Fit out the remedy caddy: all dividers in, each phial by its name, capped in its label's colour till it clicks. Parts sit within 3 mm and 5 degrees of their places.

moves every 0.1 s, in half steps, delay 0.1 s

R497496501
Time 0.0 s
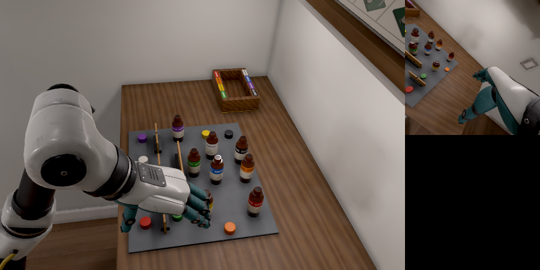C542 R489614328500600500595500531096t515488623i521606624m504606625r487607622l472604602e420628319

hold
Ri501500500r500489501l500498501
Ri502500500m501500500r500458494l502476507
Rm502500500r502437467l506446496
Rm502500500r503452448l507440467
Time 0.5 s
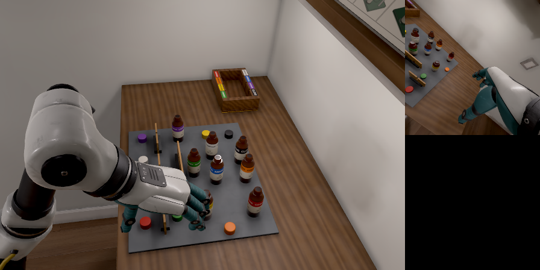C542 R489614328500600500595500531096t515488623i523605624m505606625r487574619l473587608e420628319

Ri501500500l505464455
Rr501497481l501491466
Rl500501485
Rt500501500i500499500m500499500r500500495
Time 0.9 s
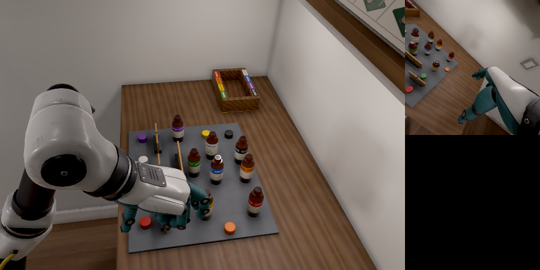C542 R489614328500600500595500531096t515488623i524605624m506606625r490539570l479538563e420628319

R496496503t500512501i500485501m500488500r500501496
R498494504i500485501
R498492504t500514501i500488500m500488500
Rt500512500i500489500m500488500
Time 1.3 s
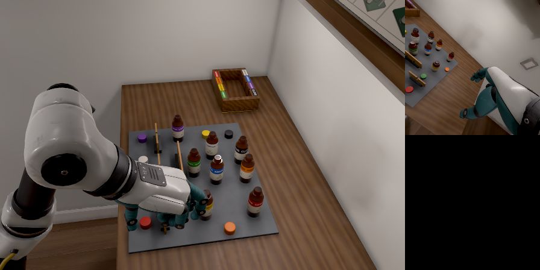C542 R489614328500600500595500531079t515499624i524591625m506595625r490540566l479538560e420628319

Rt500513500i500488500m500488500
Rt500513500i500488500m500488500
Rt500511500i500490500m500488500
Rt500509500i500495500m500495500
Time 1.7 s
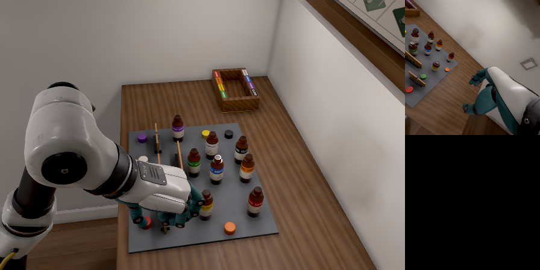C542 R489613328500600500595500531048t515515625i524577625m506580625r490540566l479538560e420628319

R497496501t500502500i500497500m500495500
Rt500502500m500497500
Rt500505499i500496499m500496499r500500499l500501499
Rt500501500i500499500m500499500r499500500 B502504505
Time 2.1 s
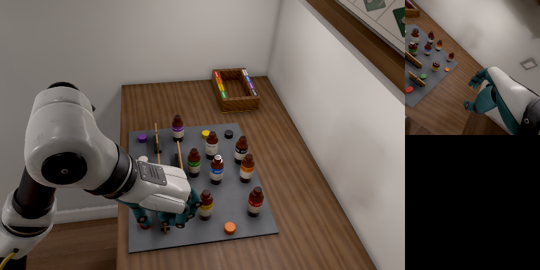C542 R489613328500600500595500531037t515520624i524572625m506573625r490540566l479539560e420628319

Ri500501500 B506513519
Rt500499500 B511525537
R499498515498500499500 B514536553
Rr501500500 B517545564
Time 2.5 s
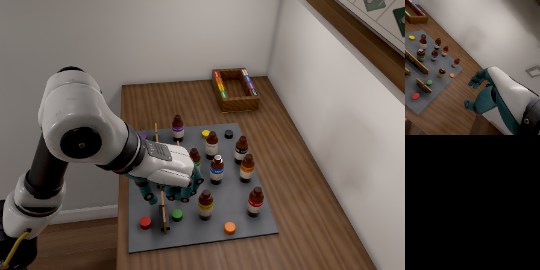C542 R490613344500600501593500537036t515522624i524572625m506573625r489540566l478539559e422628329

B518547567
B518543562
B515536553
B510525538
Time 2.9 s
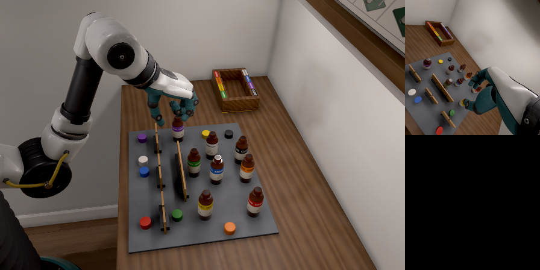C542 R487613396500600499585500553035t515522624i524572625m506573625r490540566l478539559e423628365

B504512519
hold
hold
R501498496
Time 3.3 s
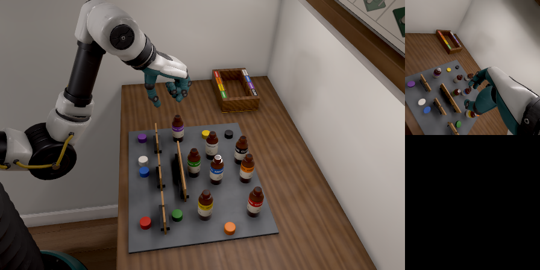C542 R484613406501600500582500557035t515522624i524572625m506573625r490540566l478539559e422628377

hold
hold
hold
hold
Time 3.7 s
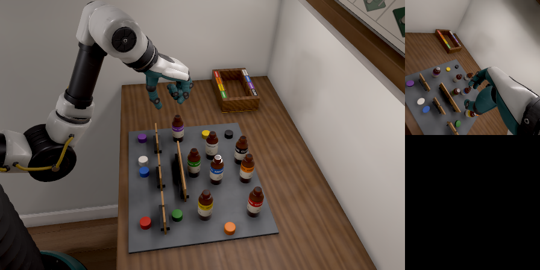C542 R485613406500600500582500557035t515522624i524572625m506573625r490540566l478539559e422628377

hold
hold
hold
E499500
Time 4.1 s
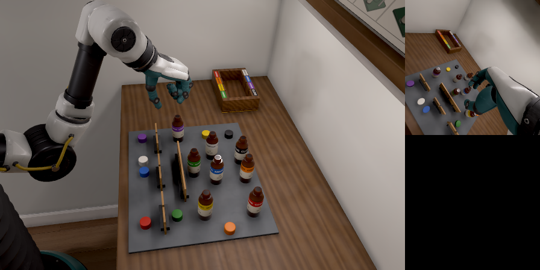C542 R485613406500600500582500557035t515522624i524572625m506573625r490540566l478539559e422628377

E486498
E459494
E428490
E409488
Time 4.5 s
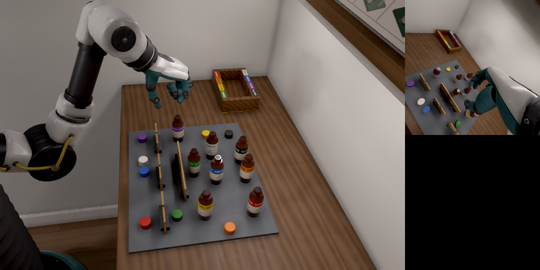C542 R485613406500600500582500557035t515522624i524572625m506573625r490540566l478539559e422628377

E411488
E435491
hold
hold
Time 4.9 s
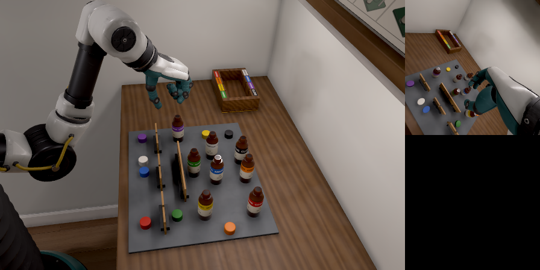C542 R485613406500600500582500557035t515522624i524572625m506573625r490540566l478539559e422628377

hold
hold
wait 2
R497504489497506497500
R500514475493512496500
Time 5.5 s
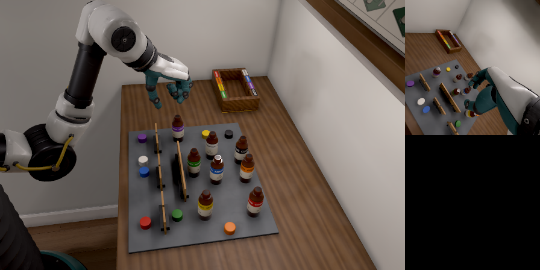C542 R485613406500600500582500557035t515522624i524572625m506573625r490540566l478539559e422628377

R501528458488518492500
R505536447484522491500
R504544440480528489500
R506546437478530491500
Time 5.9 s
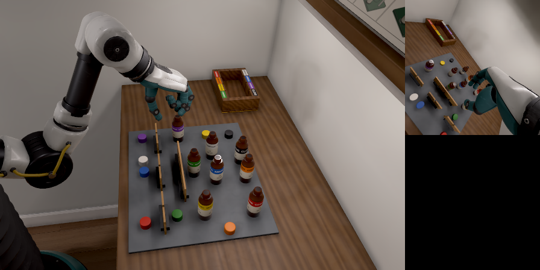C542 R486618399504600493588500548035t515522624i524572625m506573625r490540566l478539559e419633375

R506548435477530493500
R508546435477530493500
R507542439479528493500
R504536449483524494500
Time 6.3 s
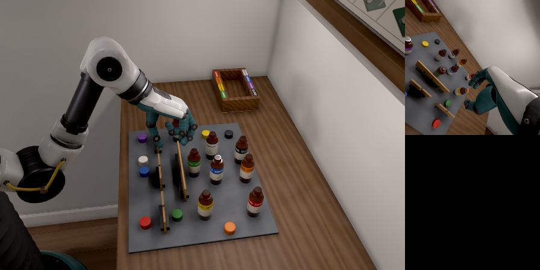C542 R488628385507597477596500530035t515522624i524572625m506573625r490540566l478539559e414640370

R502526461487518496500
R502516473490512499500
R500506487
hold
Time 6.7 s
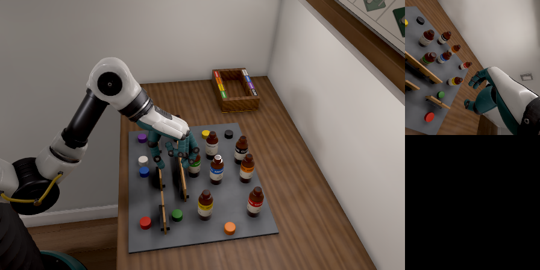C542 R489634376506594467599500517035t515522624i524572625m506573625r490540566l478539559e412644367

hold
hold
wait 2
R496494501
hold
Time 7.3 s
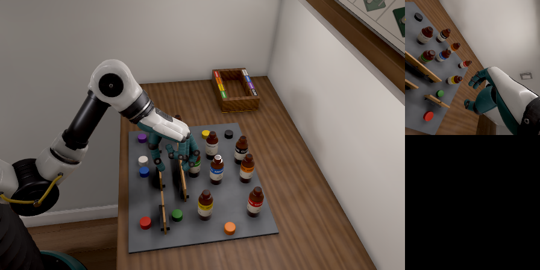C542 R489635376505594467599500516035t515522624i524572625m506573625r490540566l478539559e412644366

R496494501
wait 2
R488516498
R478538495
R469564492
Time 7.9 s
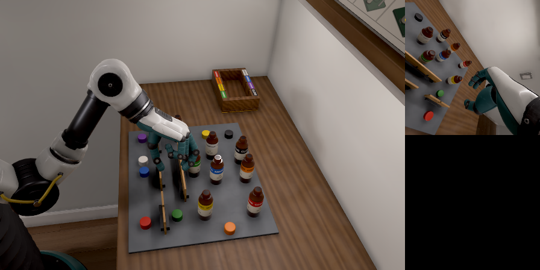C542 R488635376505594467599500516035t515522624i524572625m506573625r490540566l478539559e411644366

R466572489
R469564492
R477544495
R486522498
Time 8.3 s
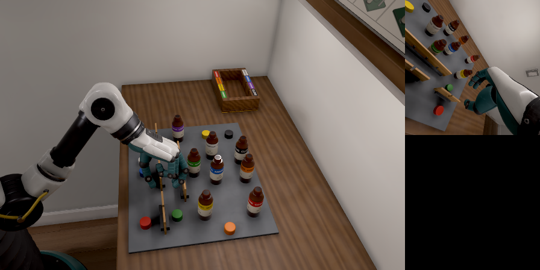C542 R483648374505594467599500516035t515522624i524572625m506573625r490540566l478539559e402653361

hold
hold
hold
R498514499t500504500i500495500m500495500
R501534498
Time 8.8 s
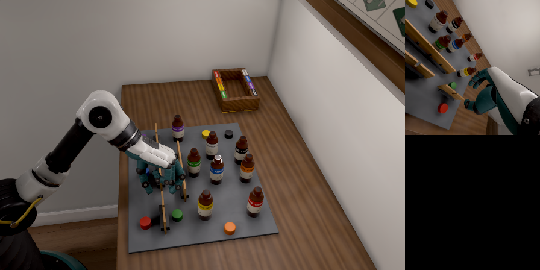C542 R481652373505594467599500516035t515522624i524572625m506573625r490540566l478539559e399654360

R501554498498500499500t500504500i500495500m500495500
R500558500t500503500i500495500m500495500
R497556501t500503500i500495500m500495500
R496546501t500503500i500495500m500495500
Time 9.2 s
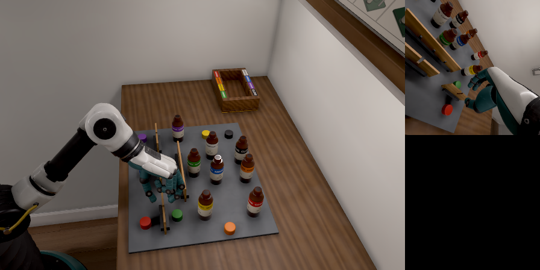C542 R482661373505594466599500516024t515527624i524566625m506566626r490540566l478539559e395657357

R496532499t500504500i500495500m500495500
R498524499t500504500i500495500m500495500
Rt500504500i500495500m500495500
R497502501t500504500i500495500m500494500
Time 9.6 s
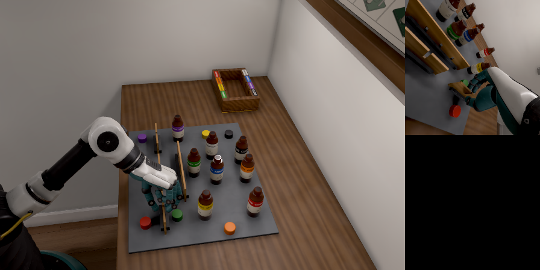C542 R482669373505594466599500516014t515531624i524559625m506560626r490540566l478539559e392659355

Rt500504500i500495500m500494500
Rt500504500i500495500m500494500
Rt499504500i500496499
Rt500509497i499495498m500495497
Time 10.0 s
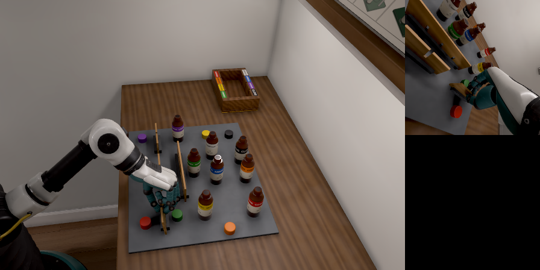C542 R482670373505594466599500516003t515535624i524554626m506553626r490540566l478539559e392659355

Rt504531485i496485493m499485490r500500498l501500498
Rt508547469i493476487m498477483r500500497
Rt509549463i492473484m498474481l501500497
Rt509549464i492473484m498473481r500500497
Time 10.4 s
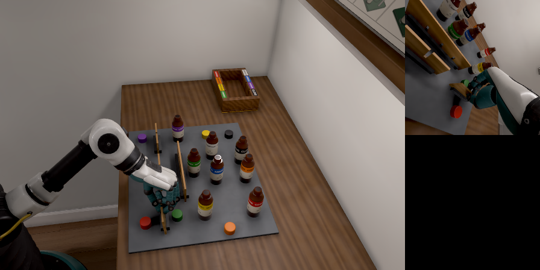C542 R482670373506594466599500516000t515538624i524552625m505551625r490540564l479539558e392659355

Rr500500497l500500498
R496484501i492472483r500500497l500500498
R496464501500500500500m497473480r500500497l500500498
R500440500500490500500
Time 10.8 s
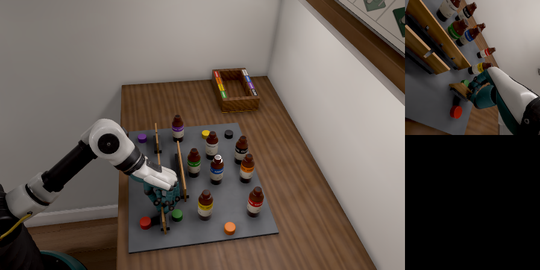C542 R482669373506594466599500516000t515539623i524552625m506551625r491540561l479540555e392659355

R508422496498476499500r499501497l500501498
R524416491499466497500
R545422483499462497500
R564440477499460497500r500501499l500501499
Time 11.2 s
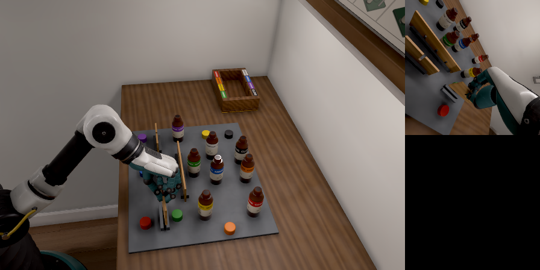C542 R484656372511594467596499529000t516539623i524552625m506551625r490541558l479541552e398656354

R576460472499458497500
R583478470499458497500
R586492469499460497500r500501499
R588500467499460497500
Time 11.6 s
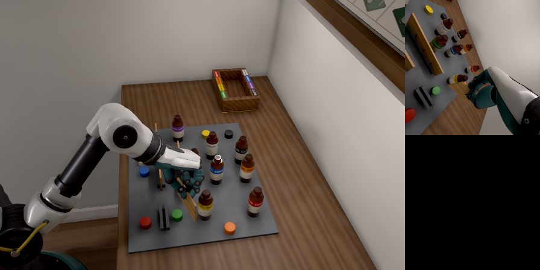C542 R499648367521593470584499554000t516539623i524552625m506551625r490541557l478541552e413650339

R588506467501458496500
R583512470501460496500
R576520472501462496500
R557526479501470496500
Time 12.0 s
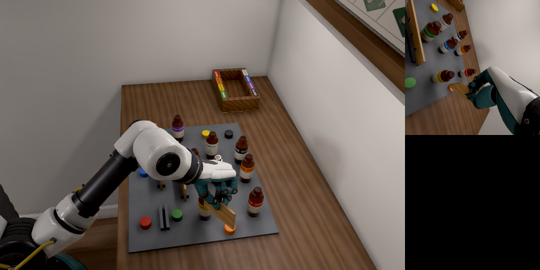C542 R517650361529593476566499575000t516539623i524552625m506551625r490542556l478542551e423640327

R533528488501478496500
R512522495501486498500
R503510499
hold
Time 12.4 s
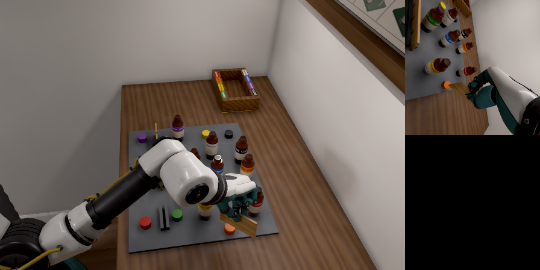C542 R526655358534592481553498585000t516539623i524552625m506551625r490542556l478542551e426636324

hold
hold
R497492501
R496478501e500482500
R496458501e500462500
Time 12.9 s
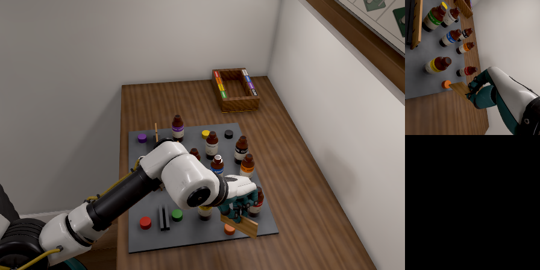C542 R526655358534592482552497585000t516539623i524552625m506551625r490542556l478542551e427636324

R497440501e500446500
R497440501e501446503
R497448501e499450502
R496456501e498454499
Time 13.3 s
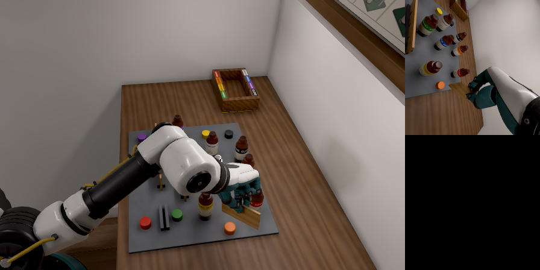C542 R526645358535592482552497585000t516539623i524552625m506551625r490542556l478542551e427628325

R497460501e498454499
R496468501e496458499
Re496474499
hold
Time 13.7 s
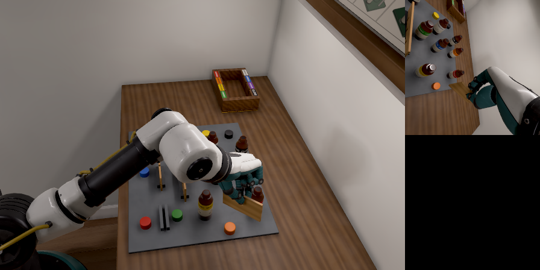C542 R526638358534592482552497585000t516539623i524552625m506551625r490542556l478542551e426619325

hold
hold
hold
hold
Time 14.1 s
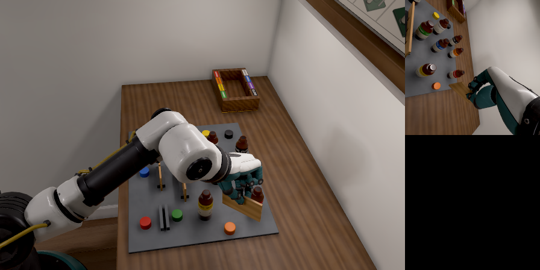C542 R526638358534592482552497585000t516539623i524552625m506551625r490542556l478542551e426618325

B502501502
B507503507
B515507514
B523510522
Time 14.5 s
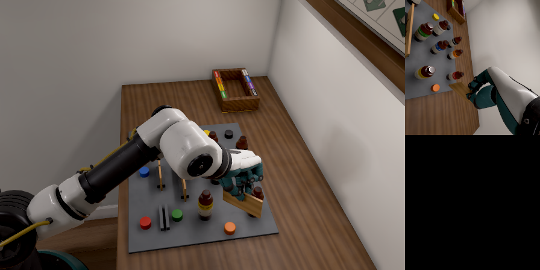C542 R526638361535592483551497586000t516539623i524552625m506551625r490542556l478542551e427618327

B530514529
B536517535
R502498505498500499500 B541519539
Rt508548465r500501500l500500499 B544521543
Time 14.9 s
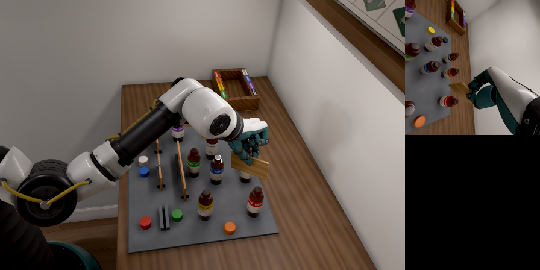C542 R534638391536592486543497590000t516539623i524552625m506551625r490542556l478542551e436618345

B546522545
B548523547
B548523547
B547523546
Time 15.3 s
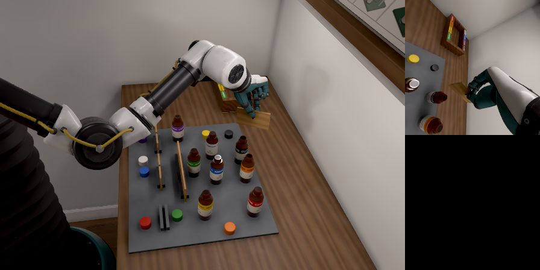C542 R540638435538592490531498595000t516539623i524552625m506551625r490543556l478541551e449618376

B545521543
B541519540
B537517536
B531515531
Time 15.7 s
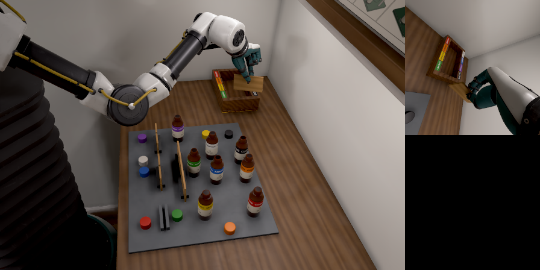C542 R540638477539592494520498598000t516539623i524552625m506551625r490543556l478541551e457618408

B524512524
B517508516
B509504509
hold
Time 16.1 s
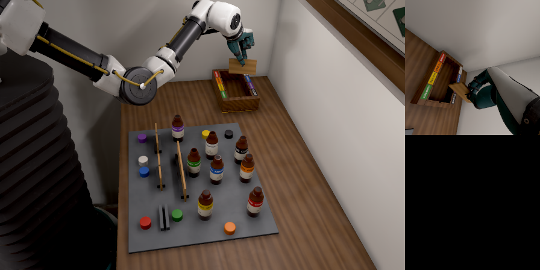C542 R538638499539592497513498599000t516539623i524552625m506551625r490543556l478541551e460618427

hold
hold
hold
hold
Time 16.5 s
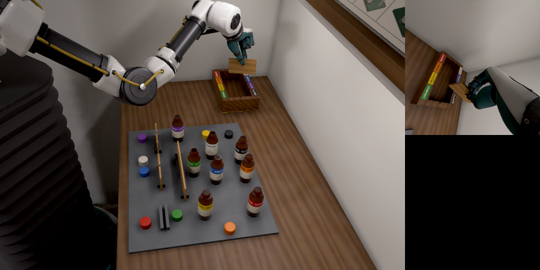C542 R538638498539592497513497599000t516539623i524552625m506551625r490543556l478541551e460618428

hold
hold
hold
hold
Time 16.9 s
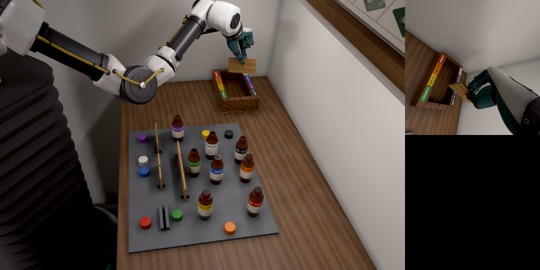C542 R538638499539592497513498599000t516539623i524552625m506551625r490543556l478541551e460618429

hold
hold
E493502
E470506
E436512
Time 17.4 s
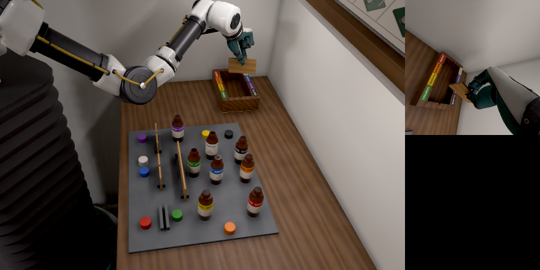C542 R538638499539592497513498599000t516539623i524552625m506551625r490543556l478541551e460618429

E401517
E376522
E366523
E374522
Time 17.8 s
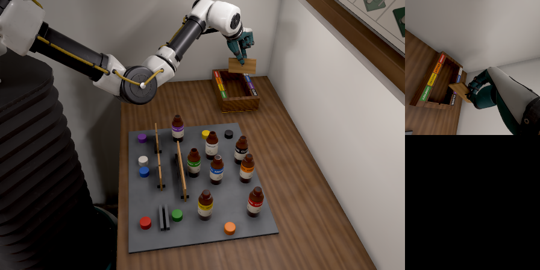C542 R538638499539592497513498599000t516539623i524552625m506551625r490543556l478541551e460618429

E398518
E434512
hold
hold
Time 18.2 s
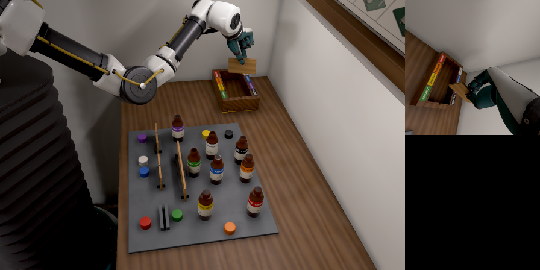C542 R538638499539592497513498599000t516539623i524552625m506551625r490543556l478541551e460618429

Rt508547466
hold
hold
hold
R496508500500494500500
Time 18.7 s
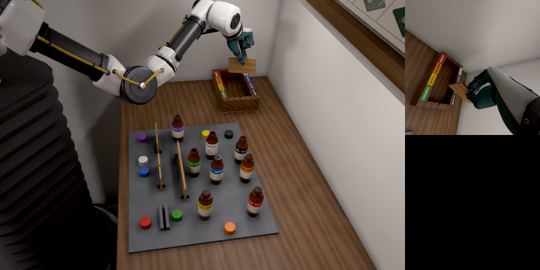C542 R538638499539592497513498599000t516539623i524552625m506551625r490543556l478541551e460618429

R496524502500486498500
R495542505500478498500
R495552507502474498500
R495556509502472500500
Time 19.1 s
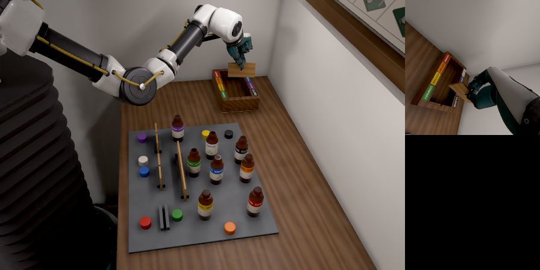C542 R538644500540592501503498600000t516539623i524552625m506551625r490543556l478541551e459619428

R495552507502472498500
R495538507502478498500
R494526503502486498500
R496510502502492500500
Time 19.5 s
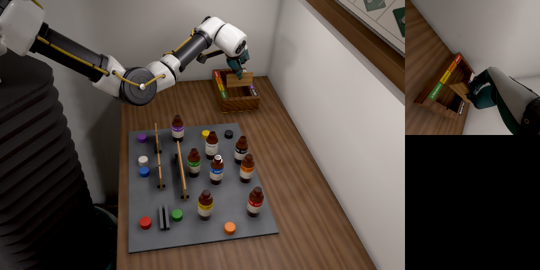C542 R537654502540591509486497599000t516539623i524552625m506551625r490543556l478541551e459619428

hold
hold
hold
R496496498498498500500
R494498497496494502500
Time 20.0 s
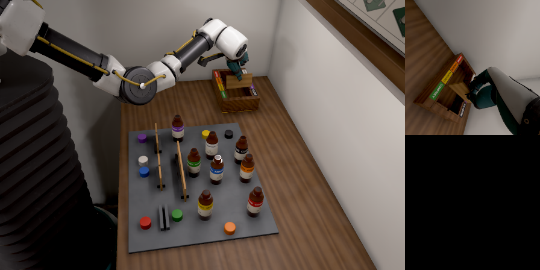C542 R537656502540591510484496599000t516539623i524552625m506551625r490543556l478541551e460618428

R494500497
R496500498498494500500
hold
R496496498500498500500
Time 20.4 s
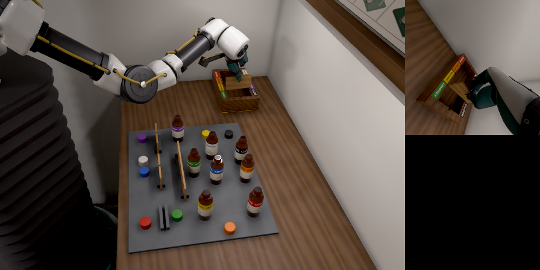C542 R537656502539592510480498598000t516539623i524552625m506551625r490543556l478541551e460618429

hold
R496496498
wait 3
R496498498
R496502498
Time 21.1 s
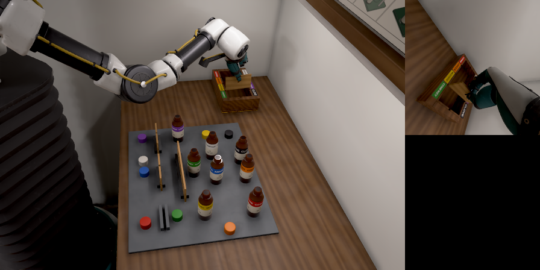C542 R537656502538592510480498598000t516539623i524552625m506551625r490543556l478541551e460618429

R496504498
R496504498
R496502498
R496502500
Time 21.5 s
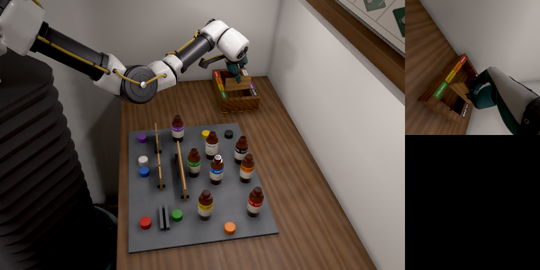C542 R536658502538592510480498598000t516539623i524552625m506551625r490543556l478541551e460618429

R496500500500500502500
R498500500499500506500
R502500500499500510500
R504504500497500510500
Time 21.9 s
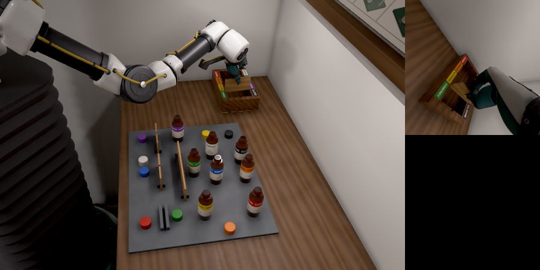C542 R536659502537593510480498598000t516539623i524552625m506551625r490543556l478541551e460618430

R502502500499500508500
hold
hold
Rt508547467i492471482m497473480
